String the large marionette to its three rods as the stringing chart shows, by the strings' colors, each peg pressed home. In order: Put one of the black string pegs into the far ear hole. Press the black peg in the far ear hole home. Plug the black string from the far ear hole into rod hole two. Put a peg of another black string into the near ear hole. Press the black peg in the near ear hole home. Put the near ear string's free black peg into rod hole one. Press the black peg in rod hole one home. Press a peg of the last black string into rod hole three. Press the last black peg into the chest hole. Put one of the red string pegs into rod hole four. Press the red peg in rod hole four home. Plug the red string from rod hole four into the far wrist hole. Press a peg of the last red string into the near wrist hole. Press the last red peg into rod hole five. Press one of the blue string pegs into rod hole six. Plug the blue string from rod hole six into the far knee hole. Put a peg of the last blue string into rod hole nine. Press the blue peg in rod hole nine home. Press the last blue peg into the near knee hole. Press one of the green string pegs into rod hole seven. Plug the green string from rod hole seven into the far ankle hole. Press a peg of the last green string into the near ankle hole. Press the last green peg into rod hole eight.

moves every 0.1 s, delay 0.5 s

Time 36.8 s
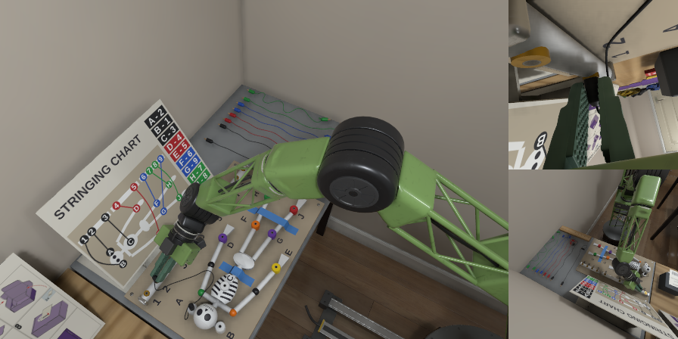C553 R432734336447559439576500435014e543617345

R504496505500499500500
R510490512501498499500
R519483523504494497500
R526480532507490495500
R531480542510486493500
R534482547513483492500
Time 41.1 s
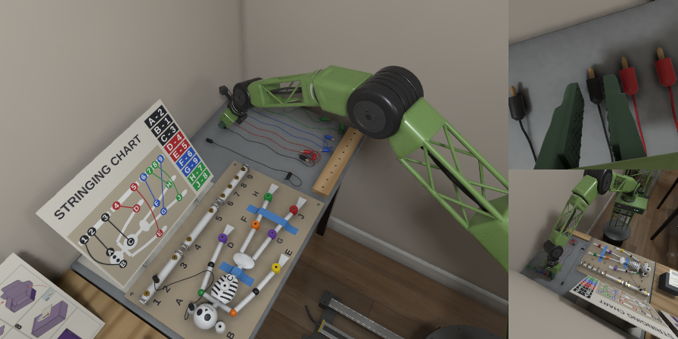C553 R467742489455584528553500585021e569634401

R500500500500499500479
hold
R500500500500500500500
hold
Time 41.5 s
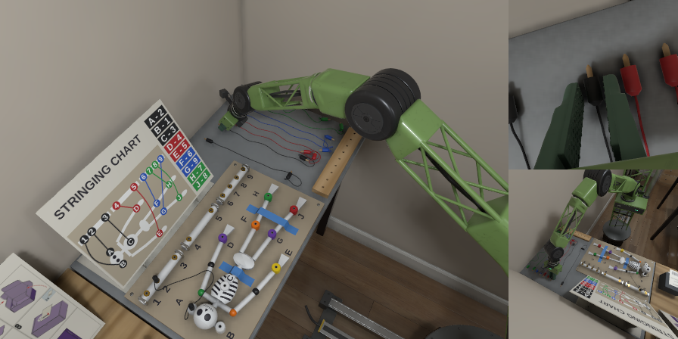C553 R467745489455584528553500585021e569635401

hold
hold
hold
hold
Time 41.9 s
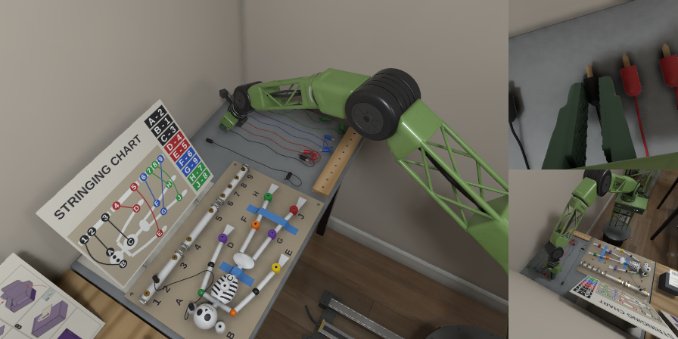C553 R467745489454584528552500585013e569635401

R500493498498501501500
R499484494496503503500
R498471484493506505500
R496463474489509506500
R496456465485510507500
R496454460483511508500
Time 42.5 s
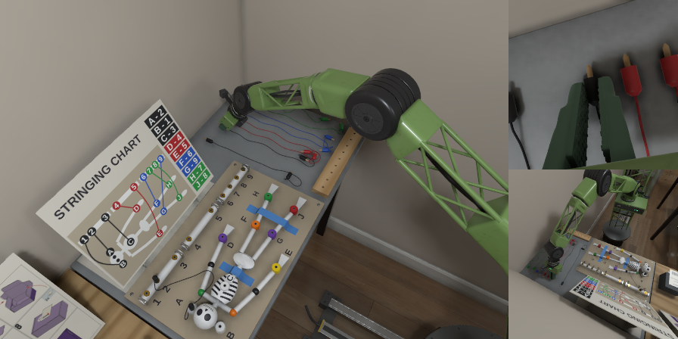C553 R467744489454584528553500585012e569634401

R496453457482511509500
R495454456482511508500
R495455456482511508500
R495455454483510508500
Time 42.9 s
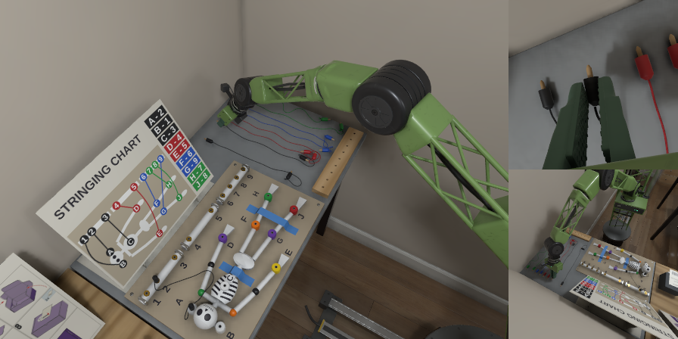C553 R466731480450584522561515578012e572621395

R496456453483510508500
R496457452483509508500
R497457452484508508500
R497457452484508507500
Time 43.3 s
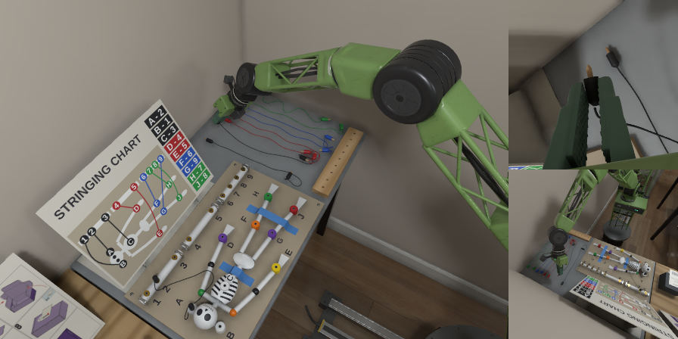C553 R464711461443581510569542559012e577604385

R498458451485507507500
R499460451486507507500
R499461449486506506500
R500461448487505506500
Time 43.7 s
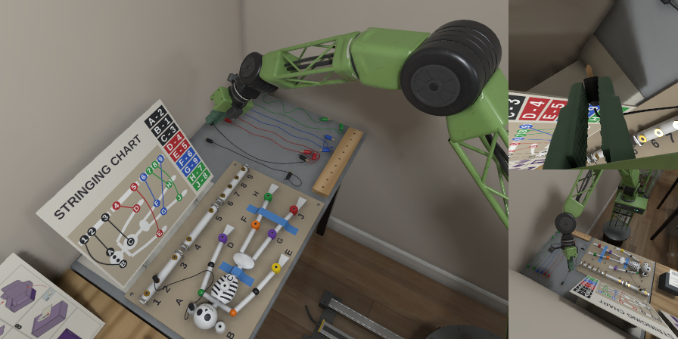C553 R462692441434575499570562535012e583588374

R501463448488504505500
R502465447489503505500
R503469446489502504500
R505472443489501504500
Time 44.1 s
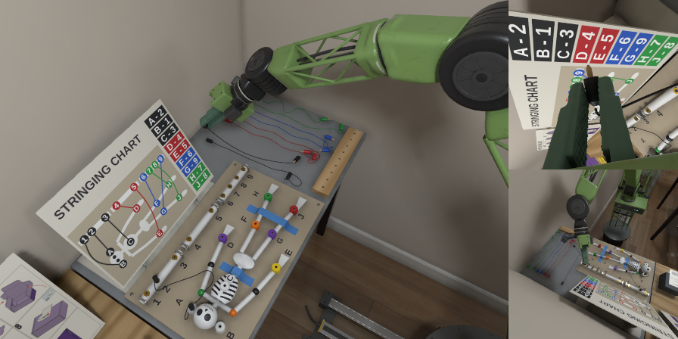C553 R461673419425566492565575512012e590575361

R505477441488501503500
R506483440488501502500
R507491439487502501500
R509500439485503500500
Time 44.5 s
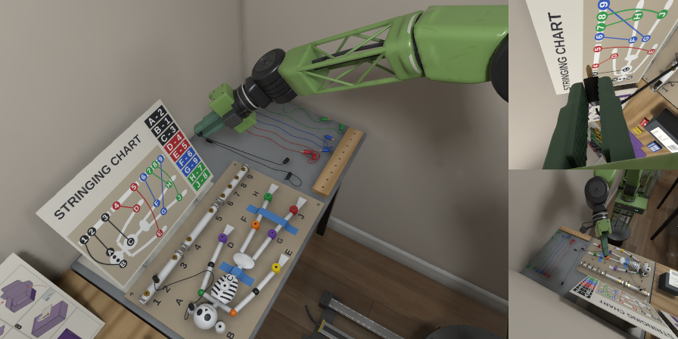C553 R462658396420558486559580494012e597563347

R508513441483504499500
R508524445482505497500
R507533451480506496500
R507539456479508495500
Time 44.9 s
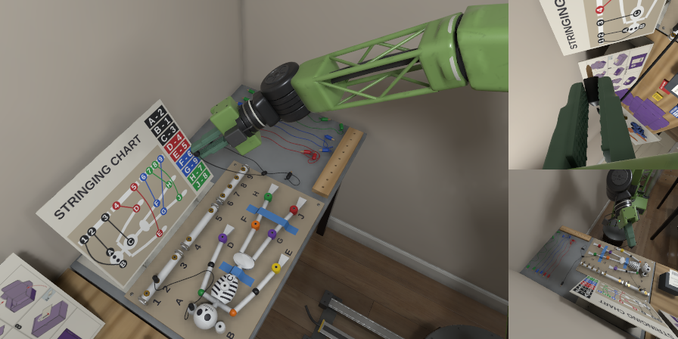C553 R465648370417551478556580478012e604555334

R505546462480510494500
R505549466480511493500
R505552470481512493500
R504553472482512493500
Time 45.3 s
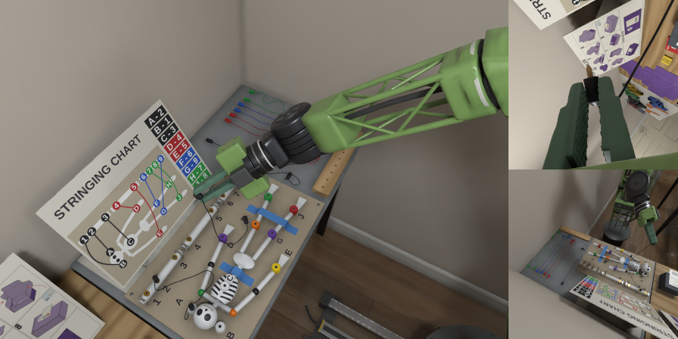C553 R468655345416547472555570454012e602553326

R503555475483513493500
R503557477484514492500
R503558479485514492500
R503557481487514493500
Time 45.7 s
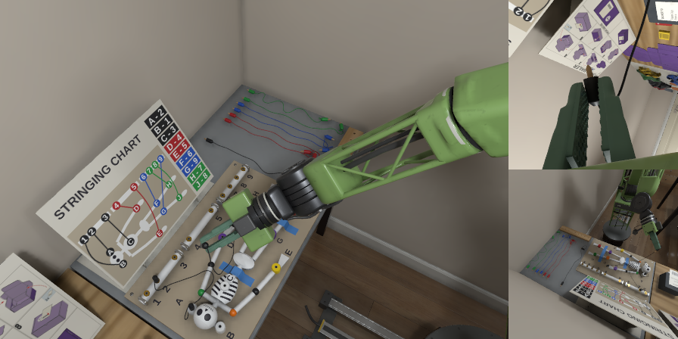C553 R471675328416545470551546427012e592559322

R503554485489514494500
R503548488491513495500
R502536493494509496500
R500523496496505497500
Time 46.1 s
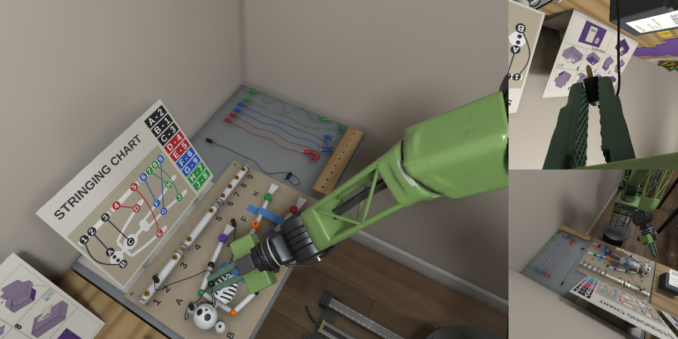C553 R472700317416548476537520410012e576569318

R500510499498503499500
R500503500
hold
hold
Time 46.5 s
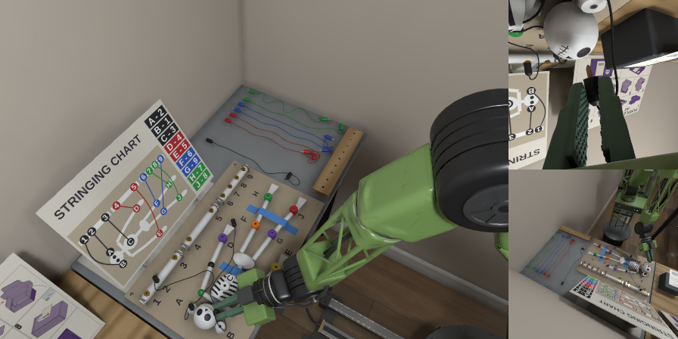C553 R474723311416552485520503402012e562581314

R501504497
R503508496500500499500
R502510496
R501509498
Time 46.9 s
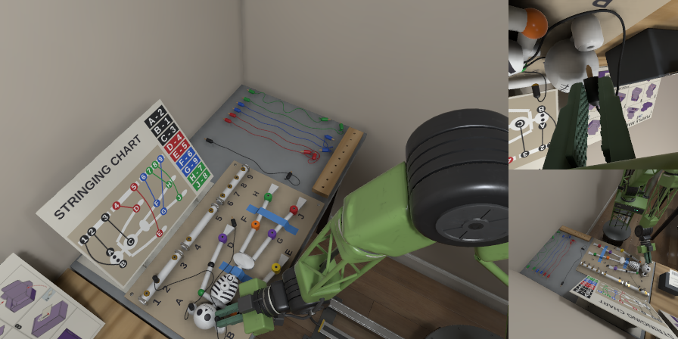C553 R473727311416553486516500401012e560583313

R500509499
R500508500
R500508500
R500510500
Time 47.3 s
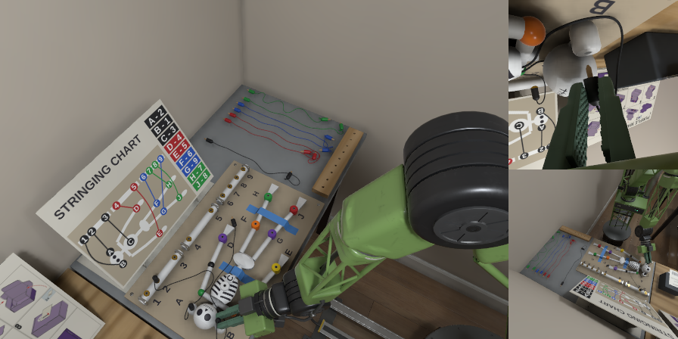C553 R474729310416553486516500401012e559584312

R499509500
R499510500
hold
hold
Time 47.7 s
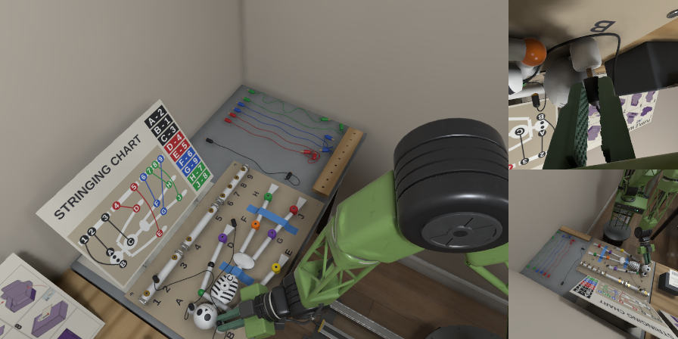C553 R474732309416553486516500401012e556587313

R500505500
R501502500
hold
hold
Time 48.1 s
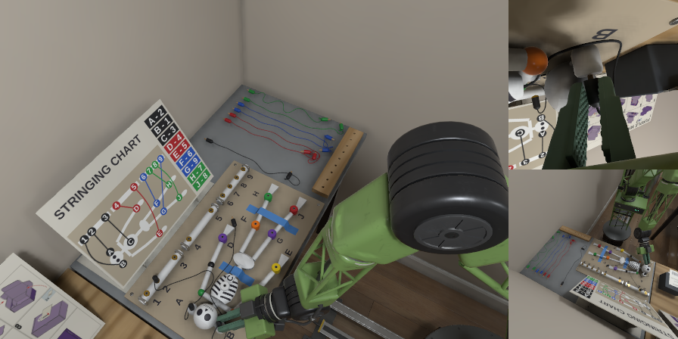C553 R474733309416552486516500401012e555588313

R500500500500500500500
hold
hold
hold
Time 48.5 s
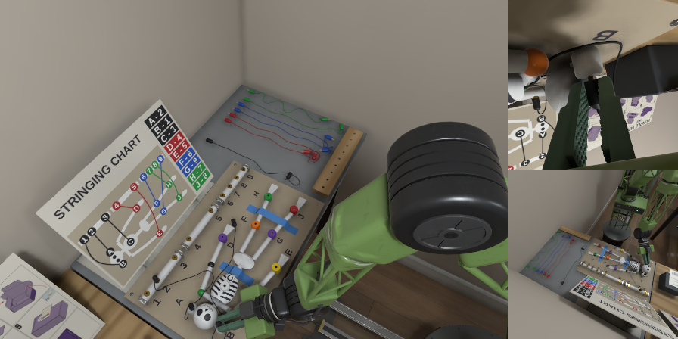C553 R474733309416553486516500401012e556588313

R500500500500500500510
R500500500500500500509
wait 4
R506497501500499499500
R513492502501498497500
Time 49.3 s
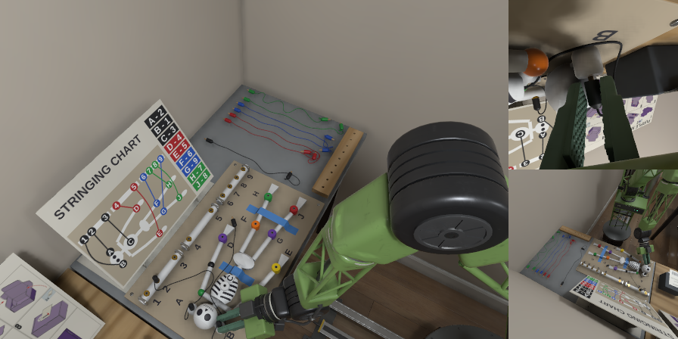C553 R474733309416553486516500401021e556588313

R520483503502495493500
R523479502502492490500
R517481502502491488500
R509488500503490487500
R504492500504490487500
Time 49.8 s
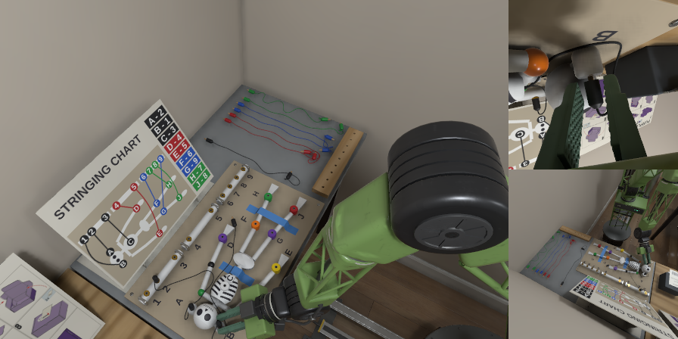C553 R476732310417554486517500401021e558585314

R502493500504491489500
R500495500504492490500
R499496500504493491500
R499497500503494492500
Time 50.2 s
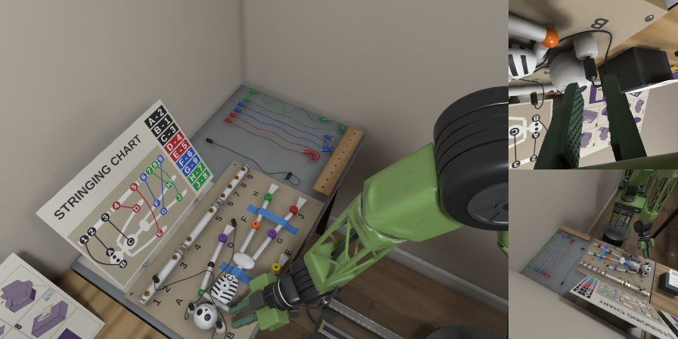C553 R484724310428566479528500404021e570574315

R498498499503494493500
R498497499504494493500
R497497498504494494500
R496497498503494494500
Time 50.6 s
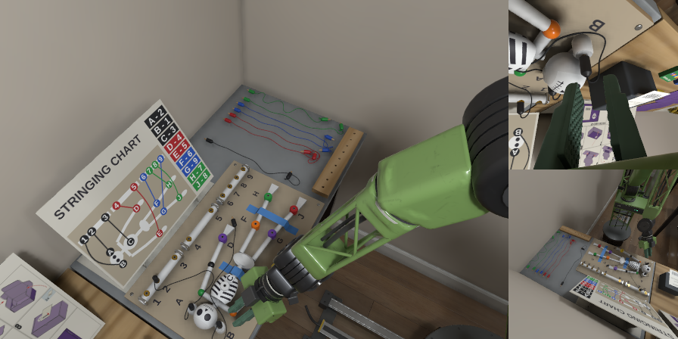C553 R484721310443578475540500408021e574570315

R495498498503494493500
R494498497504494493500
R492502496505494493500
R491505496505493493500
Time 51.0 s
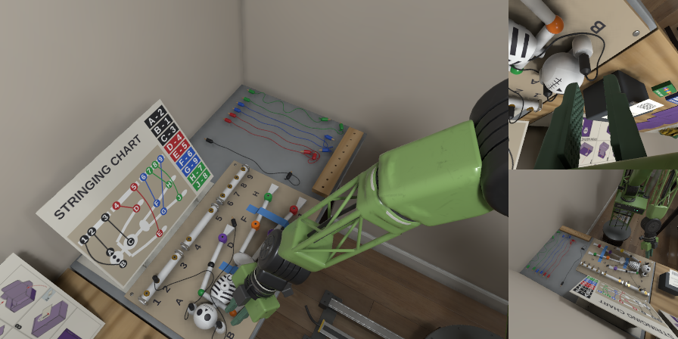C553 R483720310453585474548500412021e575570313

R491509498506492492500
R494511499508491490500
R497512499508491491500
R499510501506493493500
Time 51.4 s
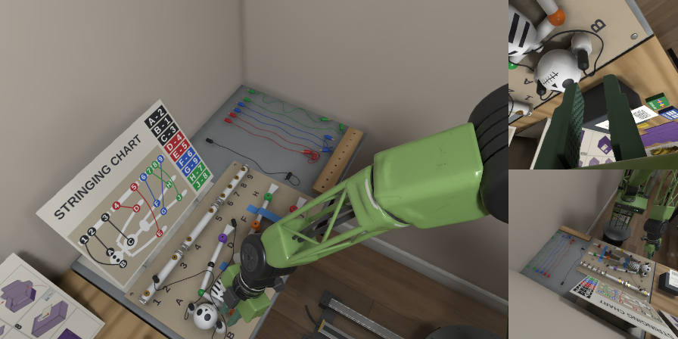C553 R481719309464590475556500417021e572571311

R501505502504496496500
hold
hold
hold
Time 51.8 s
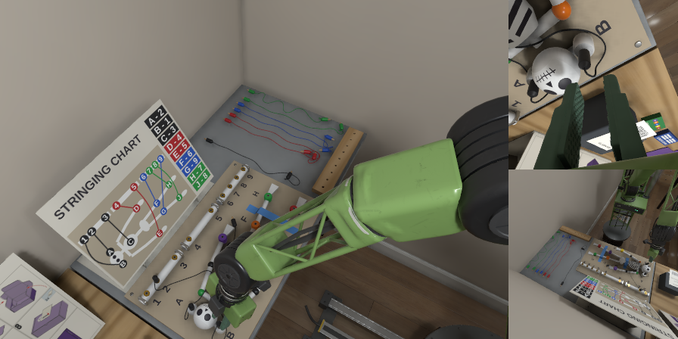C553 R478723308479596482566500425021e566577308

hold
R500500500500500500479
hold
hold
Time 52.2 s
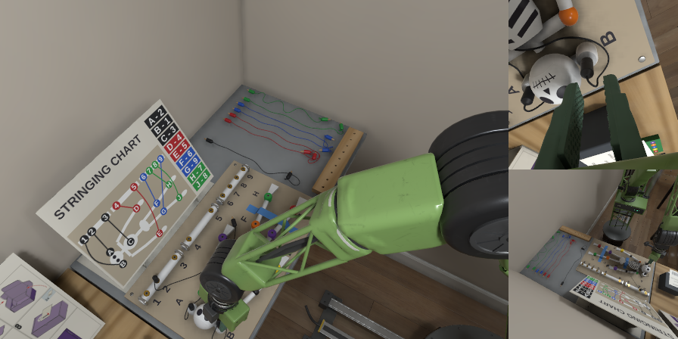C553 R478725308485598485570500428021e564578307

hold
hold
hold
R500503500
R500509500
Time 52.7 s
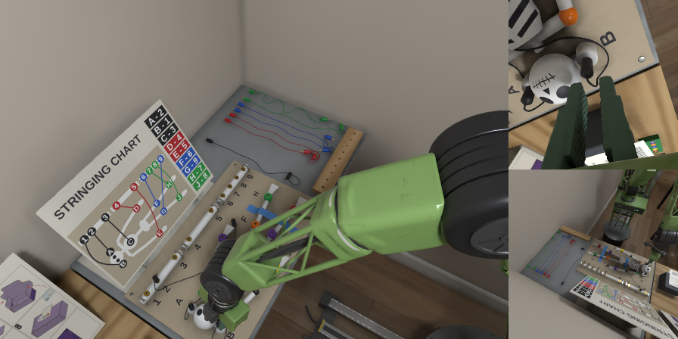C553 R478725308485598485570500428001e564578307

R500512500
R500512500
R500510500
R500510500
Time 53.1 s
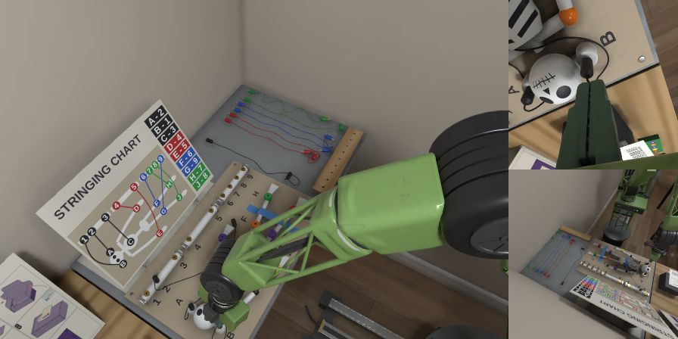C553 R478726308485598485570500428000e564578307

R500512500
R500513500
R500513500
hold
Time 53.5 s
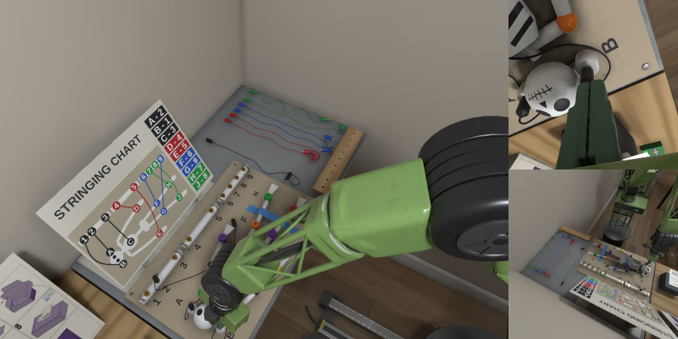C553 R478730308485598485570500428000e562581307

R500506499
R500501499
R500495499
R499492500
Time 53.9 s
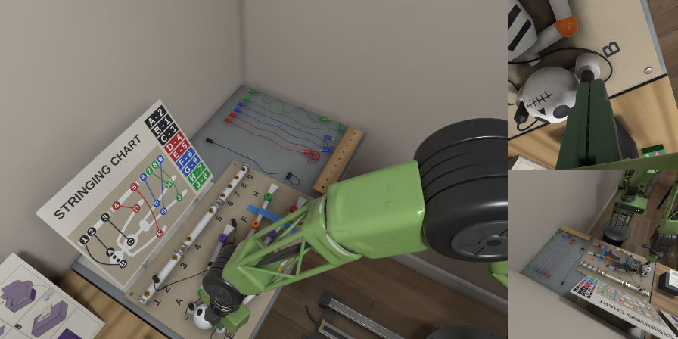C553 R478732309484598485570500428000e561582308

R499491500
R500493500
hold
hold
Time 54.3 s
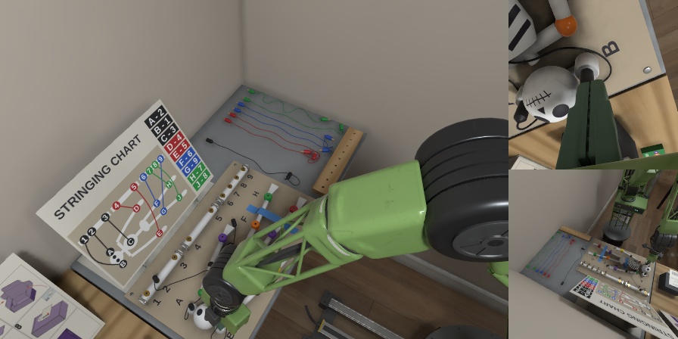C553 R478731308484598485570500428000e562581307

R500492501500499500500
R501484506500496500500
R503480521500490500500
R504483537499484500500
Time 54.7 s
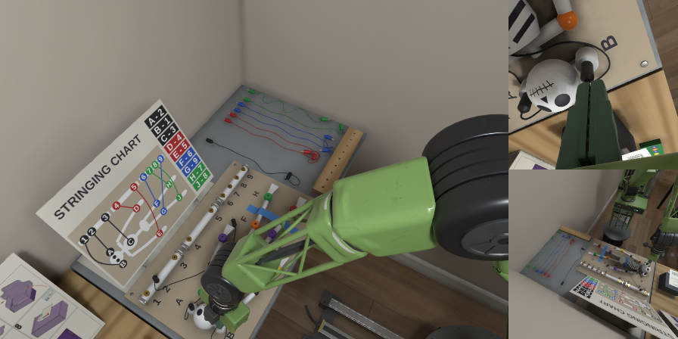C553 R478728308485598485570500428000e563579307

R505491550499479500500
R505499557499477501500
R504505561499477501500
R505505562499477500500
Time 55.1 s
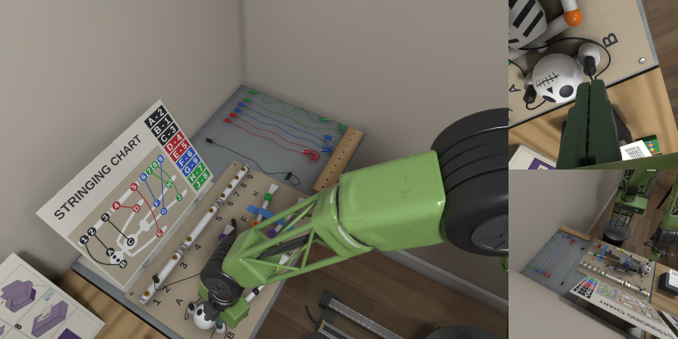C553 R478722312486598484575500434000e566577310

R504505561499476500500
R503507561499476500500
R503509561499476500500
R504512559499476500500
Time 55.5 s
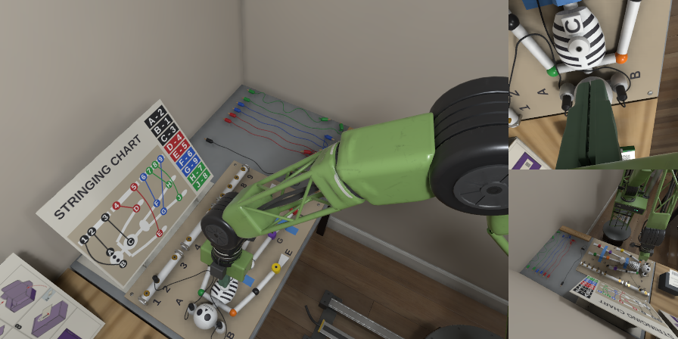C553 R480721336491597479592500462000e566580326

R504516553499477500500
R503521544499480500500
R502521528500486500500
R501517513501493500500
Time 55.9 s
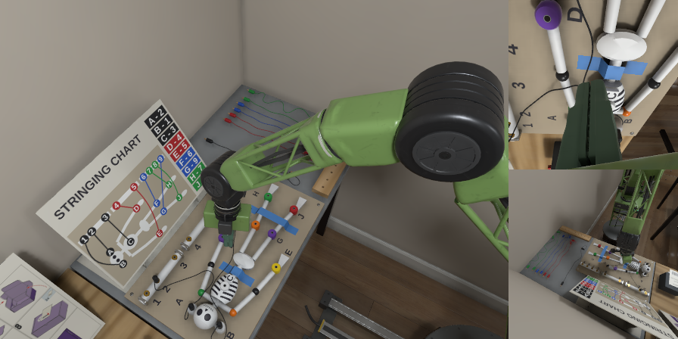C553 R482724363500597475600500498000e564589343

R500509503501497500500
hold
hold
hold
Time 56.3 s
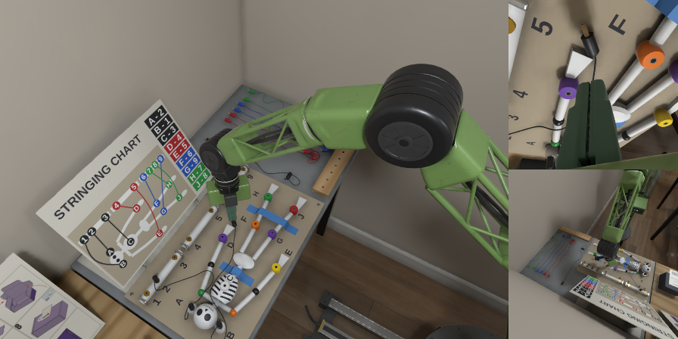C553 R483732382507596474596500527000e560600356

R500505500500500500522
R500509500
R500513500
R501513500
R503510501
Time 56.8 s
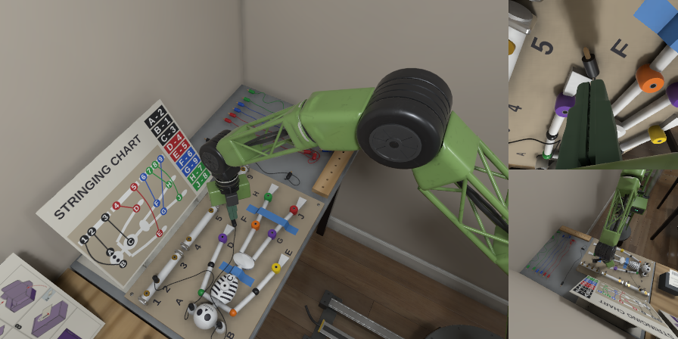C553 R483734383508597475596500529000e559602356

R506505502
R509502502
R509500502
R509499503
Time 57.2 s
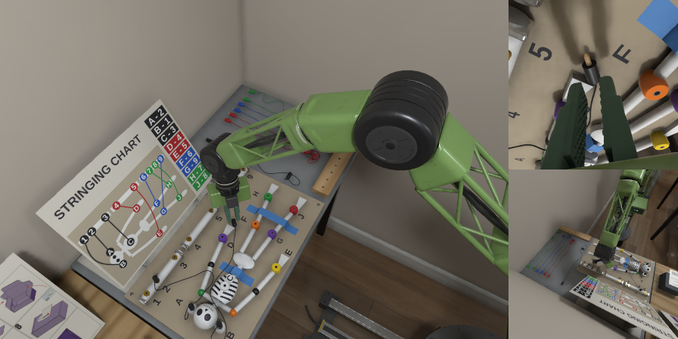C553 R483738383508597475596500529022e557604357

R509499503
R507495503
R504489501
R501486500
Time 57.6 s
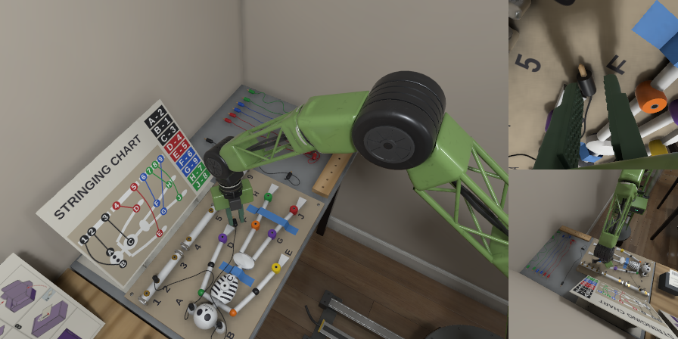C553 R486740384508597475596500529022e559604358

R499487500
R499491500
hold
hold
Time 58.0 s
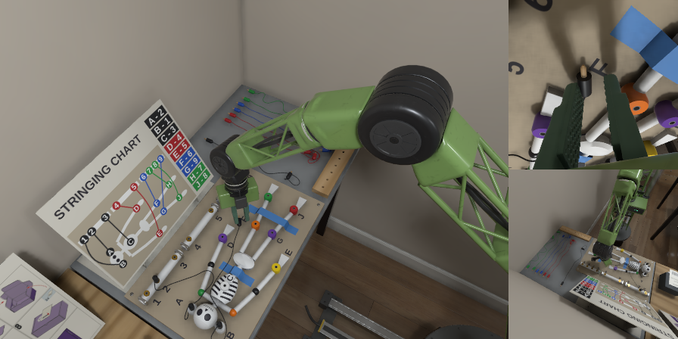C553 R490739385508597475596500529022e561601358

hold
R499498500503502501500
R498496500506503502500
R497491498512505503500
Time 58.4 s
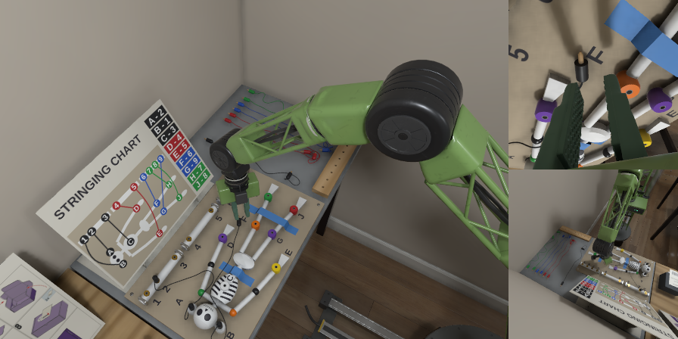C553 R490734385508597475596500529022e562599358

R496490499517508504500
R496490499520509504500
R497495501521509503500
R497497501521509503500
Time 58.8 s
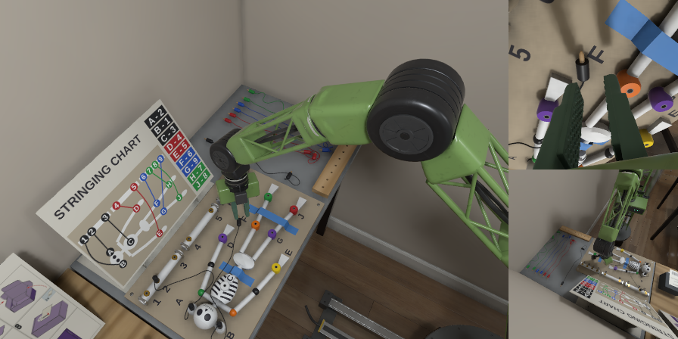C553 R489733385506598479596500527022e563597356

R498498502519508502500
R499499503518508501500
R499499504519508501500
R500500503520508500500
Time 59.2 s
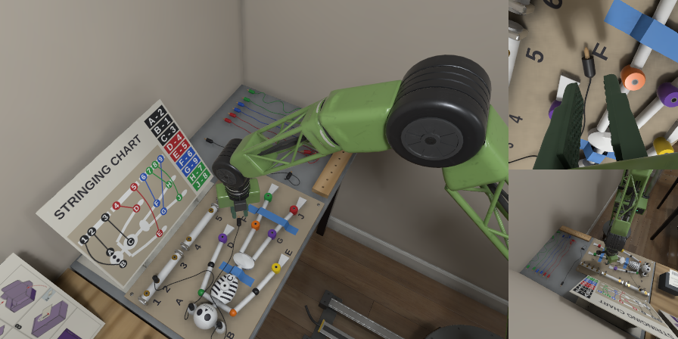C553 R488730385500600507599499514022e565588345

R500501503520508499500
R500503503520509499500
R502505504520509498500
R502509504518508498500
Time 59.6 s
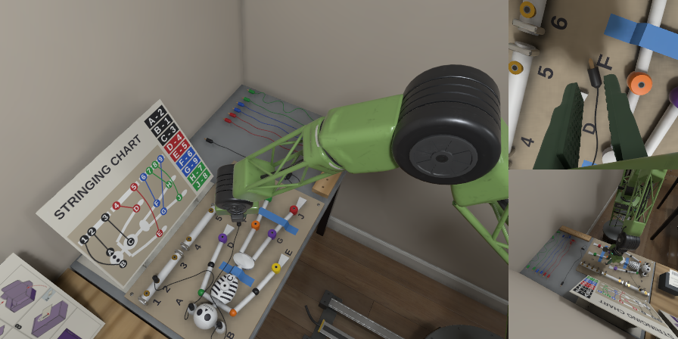C553 R487729386499594534600500502022e563587336

R500510502512505499500
R501509501507502499500
hold
hold
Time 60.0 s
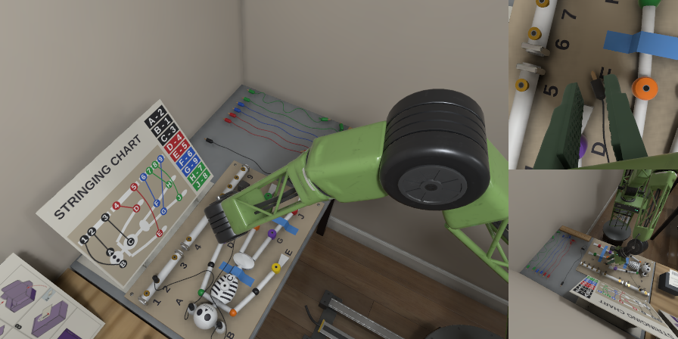C553 R487730387507580560599500489022e556592328

R500500500
hold
hold
R500505500501500500500
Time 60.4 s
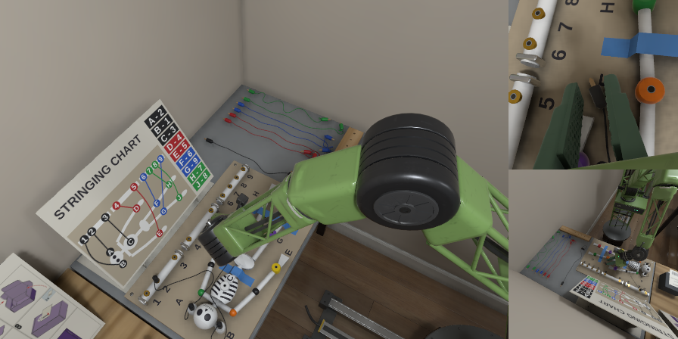C553 R487734388511572569599500484022e551598326

R500511500
R500514500501501499500
R500512500
R500510500
R500506501
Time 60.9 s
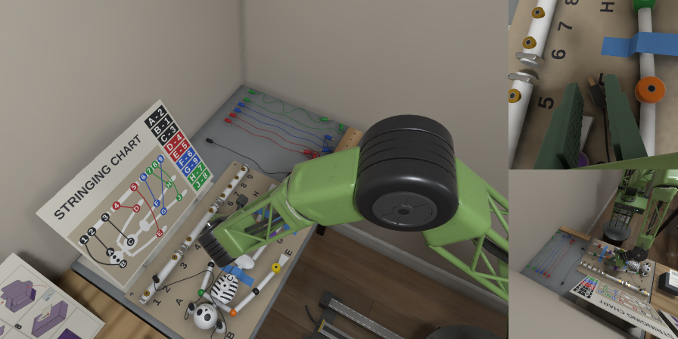C553 R487734388510572569599501484022e550598326

R500503500
hold
hold
hold
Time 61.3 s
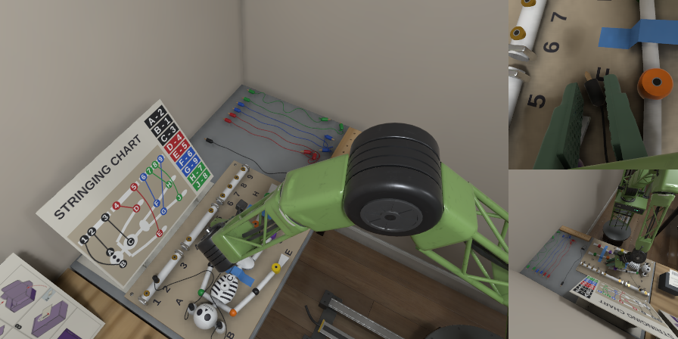C553 R487740388512571570599500484022e547602326

R500500500500500500478
hold
hold
hold
hold
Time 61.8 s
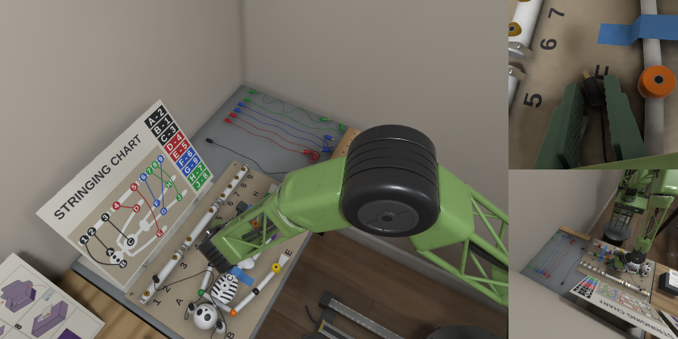C553 R487740388512571569599500484022e547603326

hold
hold
hold
R499493499499500500500
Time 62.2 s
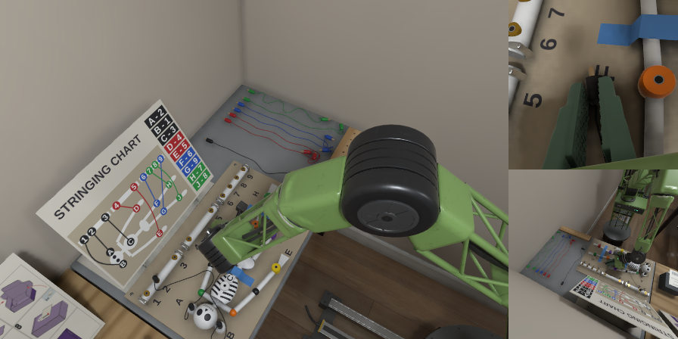C553 R487740388512571570599500484013e547603326

R497486496496501501500
R492478489490502502500
R485475481484504503500
R478475474480505504500
R474480470478505505500
